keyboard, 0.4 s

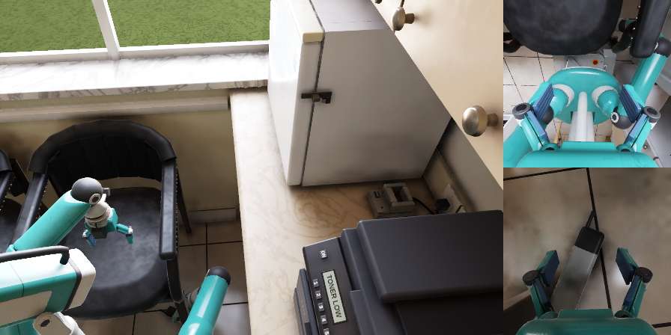R -338 1706 682, -64 77 1, 2 1 100, 85. L -406 967 588, 0 100 0, 100 0 9, 96. Camera 1755, 0 74 67, 100 0 0

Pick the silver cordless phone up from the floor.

R> a13 f31 s4 j1
